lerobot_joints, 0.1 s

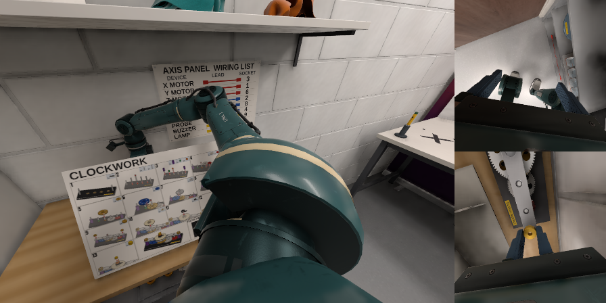R joints 102 58 -120 74 102 -73 -28, 512 -446 878, 0 0 -100, 64 -77 0, 24. L joints 4 27 -48 115 18 -90 60, 292 112 665, 10 -6 -99, 13 -99 7, 110. Torso joints 365. Base. Head -72 34. Camera 56 -84 1311, 25 -79 -57, -95 -31 0
{"right_j1.pos": 102.3, "right_j2.pos": 58.4, "right_j3.pos": -120.0, "right_j4.pos": 73.5, "right_j5.pos": 101.9, "right_j6.pos": -73.5, "right_j7.pos": -28.2, "right_grip.pos": 22, "left_j1.pos": 3.7, "left_j2.pos": 27.2, "left_j3.pos": -47.7, "left_j4.pos": 114.7, "left_j5.pos": 18.2, "left_j6.pos": -89.8, "left_j7.pos": 60.2, "left_grip.pos": 100, "t1.pos": 364.8, "forward.pos": 0.0, "left.pos": 0.0, "turn_left.pos": 0.0, "pan.pos": -72.2, "tilt.pos": 34.5}

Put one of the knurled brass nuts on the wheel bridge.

{"right_j1.pos": 101.8, "right_j2.pos": 58.5, "right_j3.pos": -119.9, "right_j4.pos": 73.4, "right_j5.pos": 101.8, "right_j6.pos": -73.0, "right_j7.pos": -28.4, "right_grip.pos": 0, "left_j1.pos": 3.7, "left_j2.pos": 27.2, "left_j3.pos": -47.7, "left_j4.pos": 114.7, "left_j5.pos": 18.2, "left_j6.pos": -89.8, "left_j7.pos": 60.2, "left_grip.pos": 100, "t1.pos": 364.8, "forward.pos": -0.2, "left.pos": 0.1, "turn_left.pos": 0.0, "pan.pos": -72.1, "tilt.pos": 34.5}
